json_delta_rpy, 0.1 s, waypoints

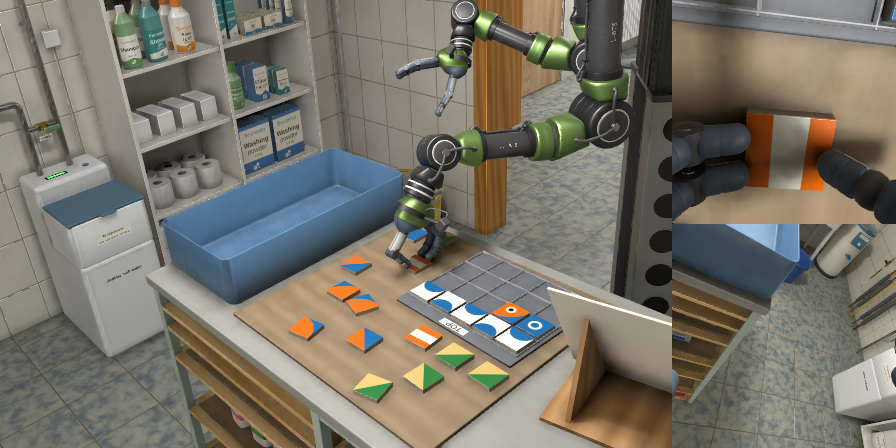R 445 -163 195, 73 46 -50, 68 -45 57, 126, tips 0 -75 146, 12 74 147, -12 74 147. L 428 389 16, 1 1 -100, 67 74 2, 36, tips 0 27 130, 12 -26 131, -12 -26 131. Base. Camera 306 1659 815, 19 -86 -48, -98 -16 -10

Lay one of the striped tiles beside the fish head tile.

{"right": {"position": {"x": 0.2, "y": 0.6, "z": 0.1}, "thumb": {"thumb_x": 0.0, "thumb_y": 0.1, "thumb_z": 0.0}, "index": {"index_x": 0.0, "index_y": -0.1, "index_z": 0.1}, "middle": {"middle_x": 0.0, "middle_y": -0.1, "middle_z": 0.1}}, "left": {"position": {"x": -3.3, "y": 3.7, "z": 16.7}, "rotation": {"roll": 0.0, "pitch": 0.0, "yaw": 0.4}, "grip": 0.17, "thumb": {"thumb_x": 0.0, "thumb_y": -5.9, "thumb_z": -1.8}, "index": {"index_x": 0.0, "index_y": 4.5, "index_z": -1.5}, "middle": {"middle_x": 0.0, "middle_y": 4.5, "middle_z": -1.5}}, "base": {"forward": 0.0, "left": 0.1, "turn_left": -0.1}}
